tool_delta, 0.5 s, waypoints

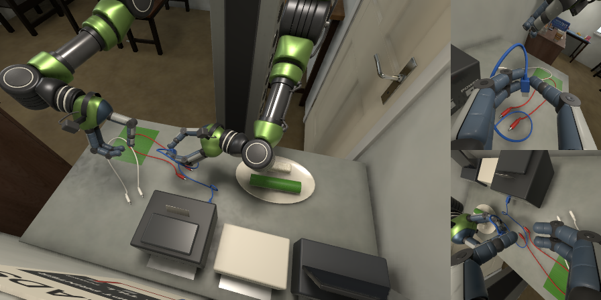R -246 445 297, 52 76 -39, -85 46 -25, 21, tips 0 -20 130, 12 18 131, -12 18 130. L -142 485 322, -95 30 -8, -16 -25 96, 8, tips 0 13 145, 12 -11 147, -12 -13 147. Base. Camera 635, 0 83 55, 100 0 0

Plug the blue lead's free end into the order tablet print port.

R489512497474506438513t500491500i500509500m500511500 L473470396505484568492t500492497i500507497m500507497 B500500500
